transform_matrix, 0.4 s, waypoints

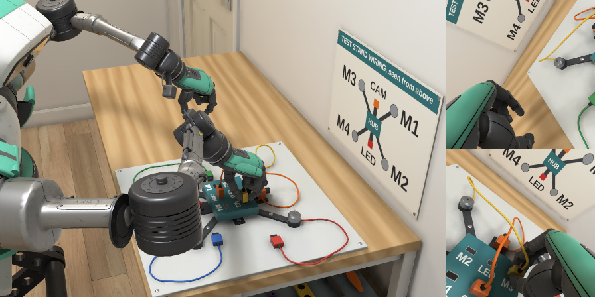R 563 -32 53, 5 3 -100, 100 1 5, 7, tips 15 34 124, 24 57 126, 6 57 125, -10 43 56, -22 42 51. L 526 210 138, 2 34 -94, -100 5 0, 17, tips 15 -24 124, 15 -69 125, 7 -44 74, -10 -40 66, -21 -39 60. Base. Camera 211 -981 779, 26 82 -52, 95 -31 0
right matrix: -0.014 0.999 0.047 0.563 1.000 0.013 0.026 -0.032 0.025 0.047 -0.999 0.053; gripper: 0.007; thumb: 0.015 0.034 0.124; index: 0.024 0.057 0.126; middle: 0.006 0.057 0.125; ring: -0.010 0.043 0.056; little: -0.022 0.042 0.051
left matrix: -0.049 -0.999 0.023 0.526 -0.938 0.054 0.343 0.210 -0.344 -0.004 -0.939 0.138; gripper: 0.017; thumb: 0.015 -0.024 0.124; index: 0.015 -0.069 0.125; middle: 0.007 -0.044 0.074; ring: -0.010 -0.040 0.066; little: -0.021 -0.039 0.060
base: 0.000 0.000 0.000

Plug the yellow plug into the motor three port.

right matrix: 0.014 0.999 0.039 0.562 0.997 -0.017 0.079 -0.033 0.079 0.038 -0.996 0.046; gripper: 0.000; thumb: 0.020 0.065 0.110; index: 0.021 0.040 0.119; middle: 0.006 0.045 0.119; little: -0.021 0.042 0.051
left matrix: -0.047 -0.999 0.024 0.527 -0.937 0.053 0.344 0.210 -0.345 -0.006 -0.939 0.138; ring: -0.010 -0.040 0.065
base: 0.000 0.001 0.000
